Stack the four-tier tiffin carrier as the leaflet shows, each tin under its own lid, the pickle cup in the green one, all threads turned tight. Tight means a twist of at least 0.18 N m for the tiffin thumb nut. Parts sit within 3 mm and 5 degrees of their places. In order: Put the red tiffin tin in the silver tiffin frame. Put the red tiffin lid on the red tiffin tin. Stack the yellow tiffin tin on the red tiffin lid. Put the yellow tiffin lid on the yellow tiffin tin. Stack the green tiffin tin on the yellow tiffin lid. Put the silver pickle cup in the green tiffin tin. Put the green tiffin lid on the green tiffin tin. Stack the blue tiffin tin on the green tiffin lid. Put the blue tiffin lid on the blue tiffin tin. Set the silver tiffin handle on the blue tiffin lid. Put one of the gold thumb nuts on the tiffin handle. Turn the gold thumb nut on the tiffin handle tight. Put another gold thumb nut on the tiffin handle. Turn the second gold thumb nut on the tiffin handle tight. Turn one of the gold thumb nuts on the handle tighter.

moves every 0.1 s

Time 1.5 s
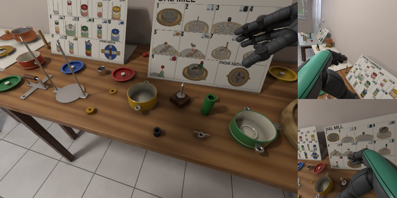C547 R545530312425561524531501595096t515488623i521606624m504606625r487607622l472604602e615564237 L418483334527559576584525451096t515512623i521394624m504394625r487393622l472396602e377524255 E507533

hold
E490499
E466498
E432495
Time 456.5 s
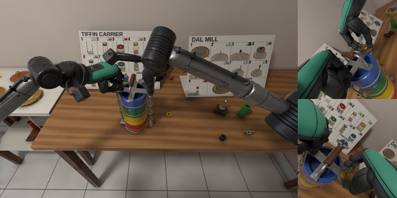C546 R502578339500600500500500600016t512532624i525561625m506565625r490543556l478542551e580558292 L475580340525593526434536434000t521456580i517449625m507456575r490460566l478461559e390572257 E500542

Rt507516495i498492497m500491497
Rt500502500i500499500m500499500
Rt499499500i500501500m500501500
Rt500499500i500502500m500501500
Rt500499500i500502500m500502500
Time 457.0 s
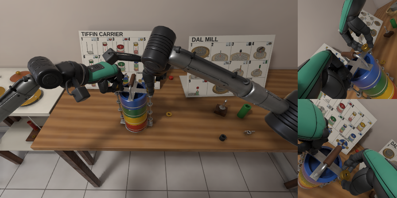C546 R502578339500600500501500600022t511529624i525564625m506568626r490543556l478542551e579558292 L475580340525593526434536434000t521456580i517449625m507456575r490460566l478461559e390572257 E500542

Rt500498500i500502500m500502500
Rt502491500i500509500m500507500r500499502l500499501
Rt503492500i499509500m500505500r500498506l501498505
Rt503495500i499505500m500502500r500499505l500499503
Ri499501500r500499503l500498505
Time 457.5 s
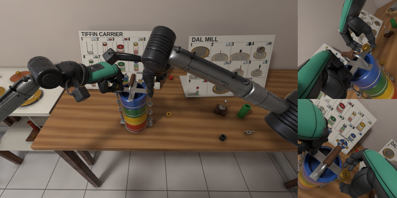C546 R502578339500600500501500600037t514521624i525573626m506573626r490541561l479540555e579558292 L475580340525593526434536434000t521456580i517449625m507456575r490460566l478461559e390572257 E500542

Rr500500502l500499504
Rr500500502
R500501502500499500500r500500502 Li500500499
R501501502500496500500r500500502l501500501
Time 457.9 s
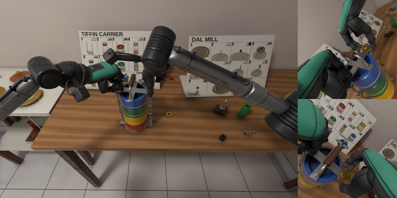C546 R502578339500600500500500600036t514521624i524573626m506572626r490541563l478539559e580558292 L475580340525593526434536434000t521456580i517449625m507456575r490460566l478461559e390572257 E500542

R501500501499492500500r500500502
R501500501499487500500
R500500501500484500500r500499501
R500501501500484500500r500499501
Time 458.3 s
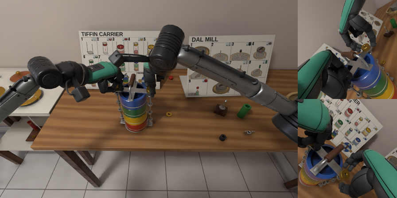C546 R502578339500600500483500599036t514521624i524573626m506572626r490541565l479539559e583558291 L475580340525593526434536434000t521456580i517450625m507456575r490460566l478461559e390572257 E500542

R500501501499485500500
R500501501499486501500
R500500501500488501500
R500500501500491500500
